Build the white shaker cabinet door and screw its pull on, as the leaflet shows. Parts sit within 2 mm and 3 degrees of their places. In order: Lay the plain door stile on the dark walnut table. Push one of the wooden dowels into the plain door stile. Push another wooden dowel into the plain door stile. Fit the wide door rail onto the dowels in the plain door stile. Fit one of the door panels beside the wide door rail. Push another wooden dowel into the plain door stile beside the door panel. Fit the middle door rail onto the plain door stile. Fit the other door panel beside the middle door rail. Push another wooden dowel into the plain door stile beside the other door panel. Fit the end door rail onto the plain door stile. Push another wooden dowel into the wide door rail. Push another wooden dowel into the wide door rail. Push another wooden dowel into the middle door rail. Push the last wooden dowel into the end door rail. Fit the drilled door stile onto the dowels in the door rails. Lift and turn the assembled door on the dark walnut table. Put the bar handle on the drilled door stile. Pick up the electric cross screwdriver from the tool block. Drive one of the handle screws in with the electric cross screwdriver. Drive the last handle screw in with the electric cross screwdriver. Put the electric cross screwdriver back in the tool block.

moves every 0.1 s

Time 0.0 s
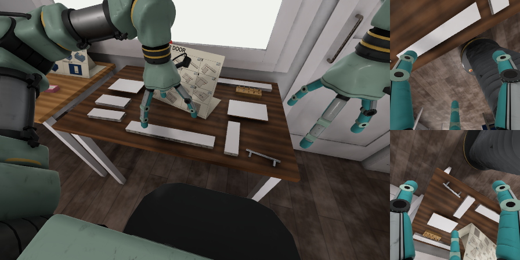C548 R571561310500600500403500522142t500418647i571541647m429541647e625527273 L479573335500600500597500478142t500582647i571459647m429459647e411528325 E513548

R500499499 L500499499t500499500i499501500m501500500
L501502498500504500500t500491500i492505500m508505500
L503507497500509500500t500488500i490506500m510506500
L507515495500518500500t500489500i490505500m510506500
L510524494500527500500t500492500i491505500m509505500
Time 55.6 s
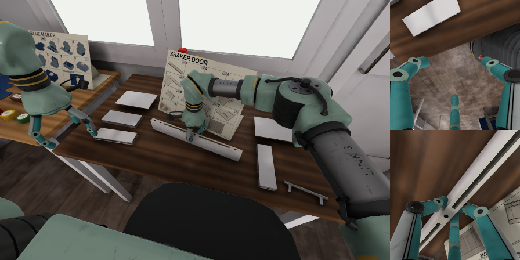C548 R497622351496600498531503595011t500477646i502506645m489505643e557550313 L408583322500600493600500493104t500560647i552470647m448470646e363547277 E513548

hold
hold
hold
R501500499
R500501499
hold
Ri494478489m508485492
hold
hold
R501499499
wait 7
Rt500521490i492488493m507490495
Rt500507498i499495499m502497499
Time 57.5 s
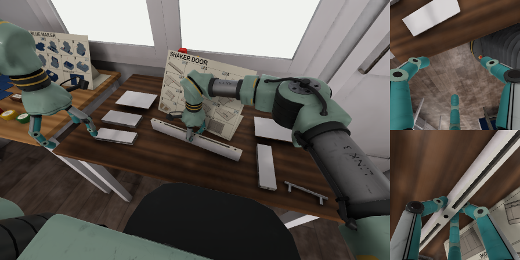C548 R497622351496600498531503595012t500477646i501506645m489505643e556550313 L408583322500600493600499493104t500560647i552470647m448470646e363547277 E513548

Rt500499500i501500500m499500500
R501499499t500498500i502500500m498501500
Rt500497500i503501500m497501500
Rt500496500i506502500m496502501
Rt500489499i522509500m489507502
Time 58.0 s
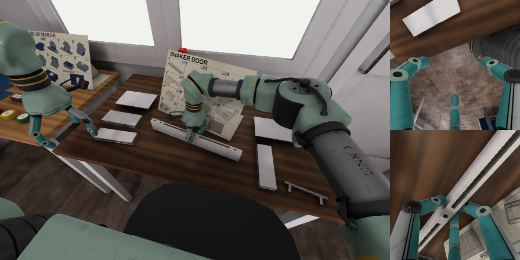C548 R497622351496600498531503595019t500472647i504508645m486507643e557550313 L408583322500600493600499493104t500560647i552470647m448470646e363547277 E513548

Rt500491500i524509501m489507503
Rt500497500i518507501m491507502
Rt500503500i508503501m495504501
Rt500505500m497502501
Rt500503500i501499500
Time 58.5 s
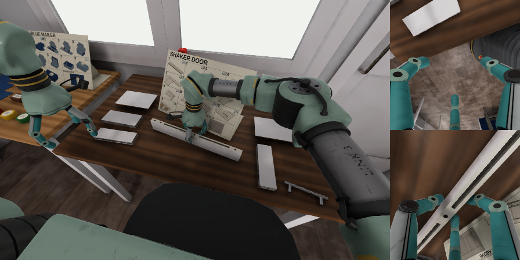C548 R497622351496600498531503595045t500468647i526516646m474515646e557550313 L408583322500600493600499493104t500560647i552470647m448470646e363547277 E513548

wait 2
R500497498
R500492499500501499500
R500483499500503499500
R500468499500505498500
R504455497500507497500
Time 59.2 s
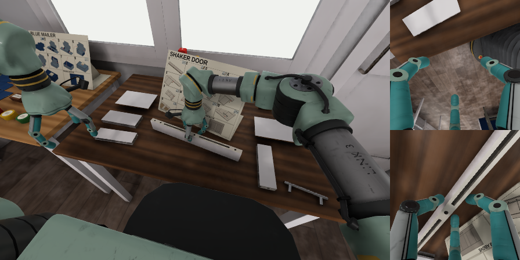C548 R497618352497600498534503594045t500469647i527515646m474515647e556547312 L408583322500600493600499493104t500560647i552470647m448470646e363547277 E513548

R520452489500511497500
R541458481500516498500
R563472472500522499500
R577485466500526500500
R585494463500528500500e586497477
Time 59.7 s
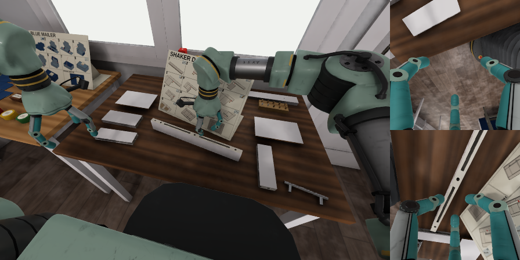C548 R513604345500600499554501584045t500469647i527515646m474515647e573535309 L409583322500600493600499493104t500560647i552470647m448470646e364547277 E513548

R587498462500529500500e586502470
R587498461500529499500e584504463
R586499461499529499500
R586498461499529499500
R587499462499529500500
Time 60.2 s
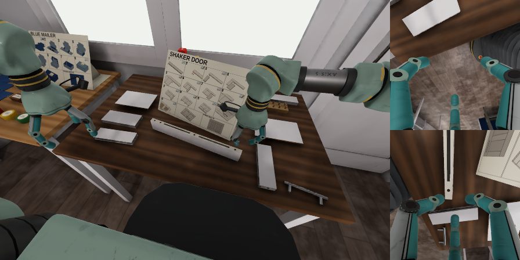C548 R546604331500600499582501557045t500469647i527515646m474515647e607536295 L408583322500600493600499494104t500560647i552470647m448470646e363547277 E513548

R588499461500529500500
R588499461500529500500
R587499461500529499500
R586499461500529499500
R586499462500529499500
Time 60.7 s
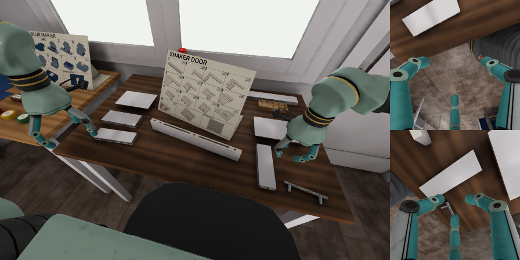C548 R580604317499600500598501521045t500469647i527515646m474515647e632538268 L408583322500600493600499493104t500560647i552470647m448470646e363547277 E513548

R587499462500529499500
R587500462500529500500
R587499461499529500500
R587500461500529500500
R587499461500529499500
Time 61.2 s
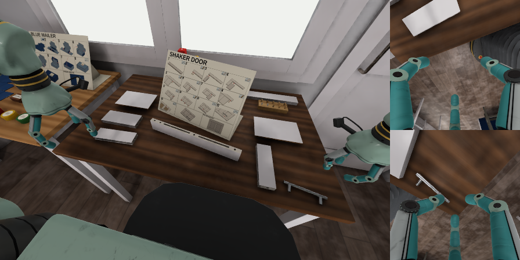C548 R615604303499600500598501482045t500469647i527515646m474515647e644543238 L408583322500600493600499493104t500560647i552470647m448470646e363547278 E513548

R586499462500529499500
R586499462499529499500
R586499462500529499500
R586499462500529499500
R586499462500529499500
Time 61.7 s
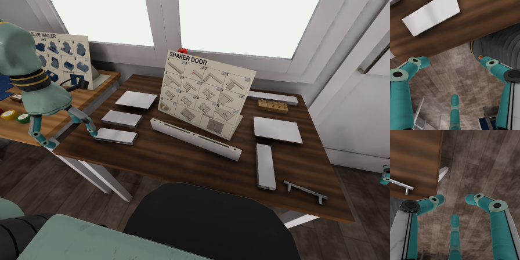C548 R649604288499600500584501445045t500469647i527515646m474515647e645548218 L408583322500600493600500493104t500560647i552470647m448470646e363547278 E513548

R586499462500528499500
R586499462500528499500
R581499464500527499500
R568497470500523499500
R551497477500517499500
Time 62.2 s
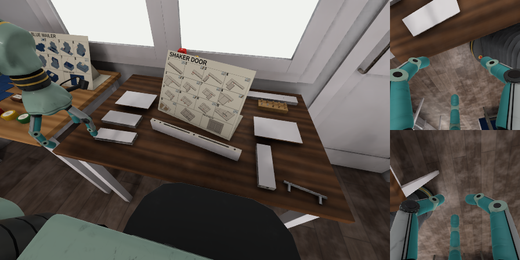C548 R681604274499600501558501418045t500469647i527515646m474515647e645550214 L408583322500600493600500493104t500560647i552470647m448470646e363547278 E513548

R530496487500510499500
R514497494
hold
R501498499
hold
hold
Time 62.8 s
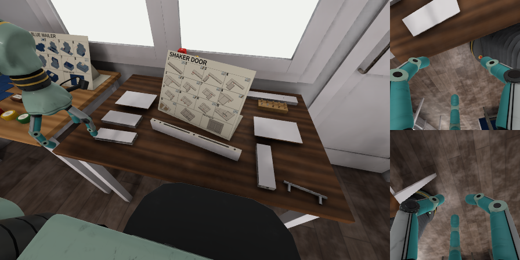C548 R689604271500600501550501414045t500469647i527515646m474515647e645549216 L408583322500600493600500493104t500560647i552470647m448470646e363547278 E513548

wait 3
R498498500
hold
R498497500
hold
hold
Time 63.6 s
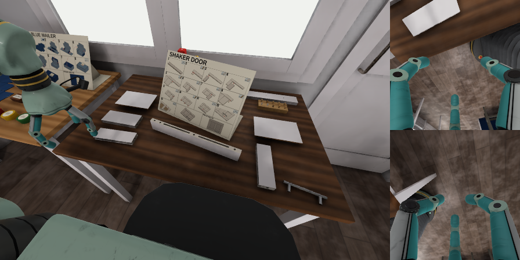C548 R689603271500600501550501414045t500469647i527515646m474515647e645549216 L408583322500600493600500493104t500560647i552470647m448470646e363547278 E513548

hold
R499499499
B500499503
B500497509
B499495519
B498492529
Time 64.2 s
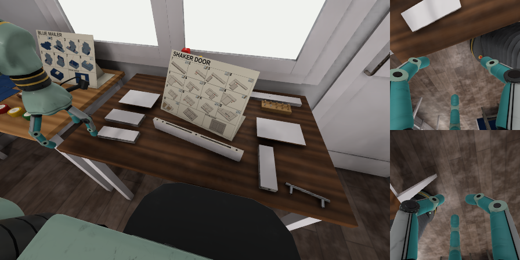C548 R689603271500600501550501414045t500469647i527515646m474515647e645549214 L408583322500600493600500493104t500560647i552470647m448470646e363547279 E513548

B498490539
B498487547
B498485556
B497482563
B497481570
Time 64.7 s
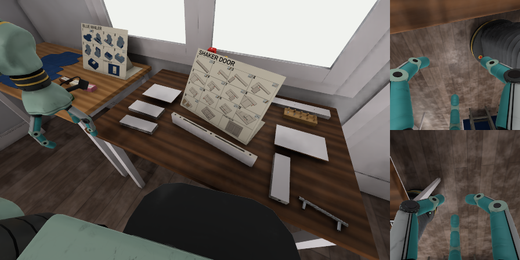C548 R689603271500600501550501414045t500469647i527515646m474515647e644549212 L408583322500600493600500493104t500560647i552470647m448470646e363547281 E513548

B497479576
B498478581
B497477584
B497477586
B497476587
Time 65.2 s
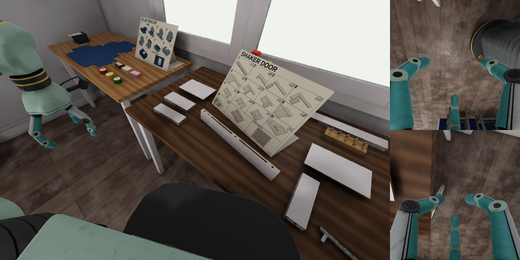C548 R689603271500600501550501414045t500469647i527515646m474515647e644549212 L408583322500600493600500493104t500560647i552470647m448470646e363547283 E513548

B497476587
B497476586
B497477584
B498478580
B498480575
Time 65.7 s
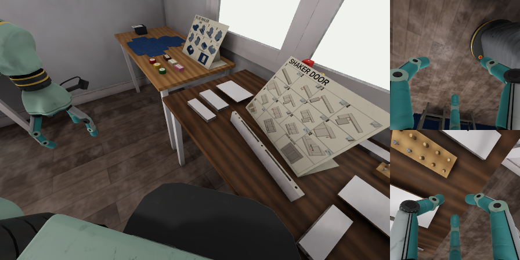C548 R689604272500600501550501414045t500469647i527515646m474515647e644549213 L408583322500600493600500493104t500560647i552470647m448470646e363547282 E513548

B497481569
B497483563
B498485555
B498488547
B498490537
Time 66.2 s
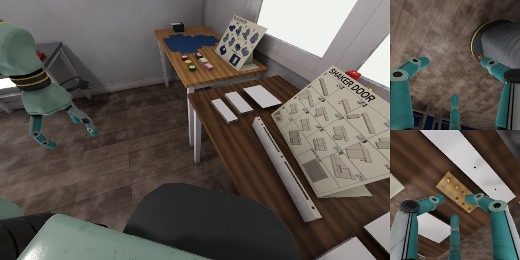C548 R689604271500600501550501414045t500469647i527515646m474515647e644549214 L408583322500600493600500493104t500560647i552470647m448470646e363547280 E513548

B499492528
B499495518
B499498509
hold
hold
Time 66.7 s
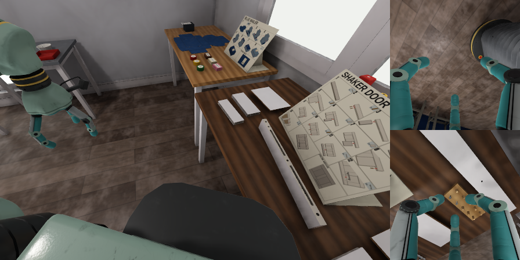C548 R689604271500600501550501414045t500469647i527515646m474515647e645549216 L408583322500600493600500493104t500560647i552470647m448470646e362547278 E513548

hold
hold
hold
E494499
E473495
E441490
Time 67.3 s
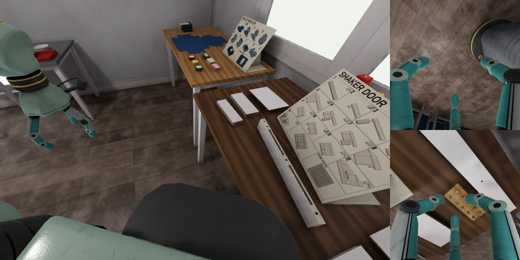C548 R688604273500600501551501414045t500469647i527515646m474515647e645549217 L407583321500600493600500494104t500560647i552470647m448470646e362547276 E513548

E406483
E376478
E359475
E356475
E368477
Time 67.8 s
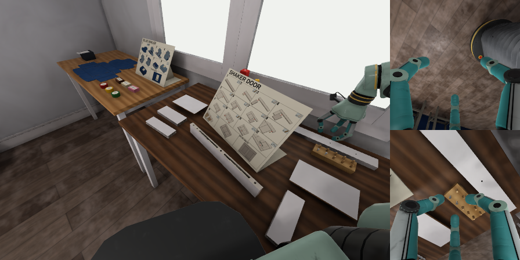C542 R630606371500600501591501458045t500469647i527515646m474515647e627552300 L371585251504600494585500552104t500560647i552470647m448470646e360550188 E478542

E395482
E431488
hold
hold
hold
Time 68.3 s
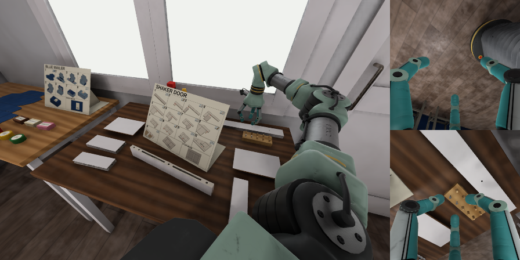C538 R569607408499600500600501495045t500469647i527515646m474515647e591553341 L372587201506600496560500580104t500560647i552470647m448470646e385551139 E456538

hold
hold
hold
R502510498t500502500i498499500m502499500
R504522498500501500500t500511500i491495500m510495500
R506532497t500512500i490495500m511494500
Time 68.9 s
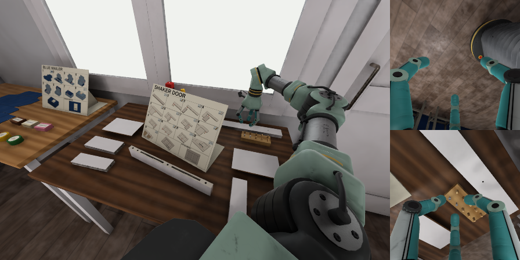C538 R568611409500600500600500495034t500475647i522513646m478513647e591554342 L372587201506600496560500580104t500560647i552470647m448470646e385551138 E456538

R506534497t500511500i490494500m510495500
R504525497500501500500t500506498i493496498m508495497
Rt500503500i498499500m502498500
R501504499t500504498i495497497m506496497
Rt500511496i487492493m514492493
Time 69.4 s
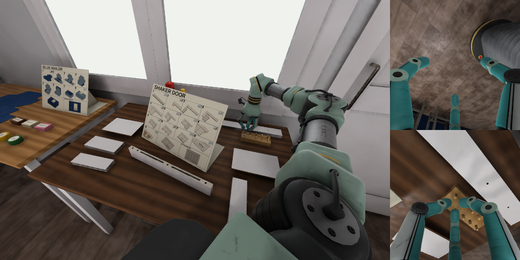C538 R570619408500600500600500494013t500485645i513507645m489506645e592555341 L372587201506600496560500580104t500560647i552470647m448470646e385551138 E456538

Rt500501500i498499500m502499500
R500498499t500504498i495497498m505497497
R500501500t500494503i506504504m492505504
R499505501500499499500
R499511503500498499500
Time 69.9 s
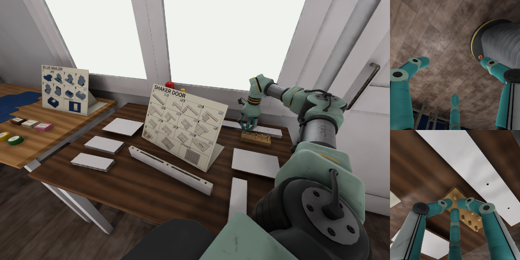C538 R569620409500600500600500494013t500485646i513507646m488507646e591555341 L372587201506600496560500580104t500560647i552470647m448470646e385551138 E456538

R498515503
R499516502500498500500
R500514501
R500510500
hold
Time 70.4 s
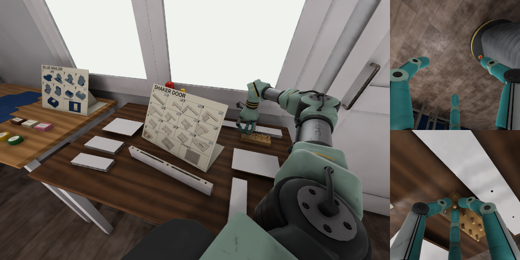C538 R569626410500600500600500496016t500484647i514508646m486508646e589556343 L372587201506600496560500580104t500560647i552470647m448470646e385551138 E456538

hold
hold
hold
Rt500504500i497498500m503498500
Rt500505500m504498500
Rt500505500i496498500m504498500
